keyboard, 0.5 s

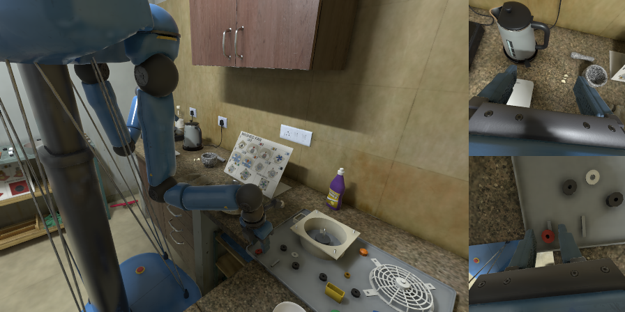R 100 544 552, 23 95 21, 68 0 -73, 38. L -371 305 1318, 53 71 47, 67 0 -75, 94. Base. Camera 1326, 1 39 92, 100 -3 0

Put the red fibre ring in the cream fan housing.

R> d2 f20 s1 k4 e2 j4
